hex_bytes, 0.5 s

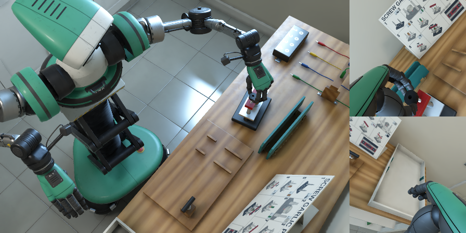R -318 1054 356, 0 100 0, 65 0 -76, 96, tips 15 -12 123, 21 106 124, 4 106 125, -13 107 122, -28 104 102. L 272 1151 758, 1 100 -1, -51 1 86, 21, tips 15 -27 124, 23 -64 125, 6 -62 125, -10 -42 56, -22 -42 51. Base. Camera 2223, -1 86 50, 100 2 0

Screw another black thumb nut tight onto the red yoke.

800800800800800800000800800800800800800800800800800800800800800800827801882800800800EF0800800800800800800800800800800800800800800800800800800
